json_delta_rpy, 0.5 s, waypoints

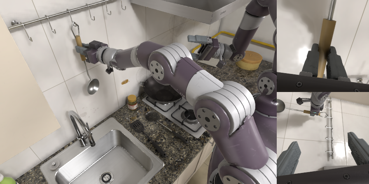R 418 -199 566, 76 62 17, -35 18 92, 94. L 784 69 573, 100 7 -4, -7 100 1, 20. Camera 137 466 946, 48 -57 -67, -79 -62 -4

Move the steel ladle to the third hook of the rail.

{"right": {"position": {"x": -0.1, "y": -0.1, "z": 0.0}}, "left": {"position": {"x": 0.0, "y": 0.0, "z": -7.0}, "grip": 0.00}}
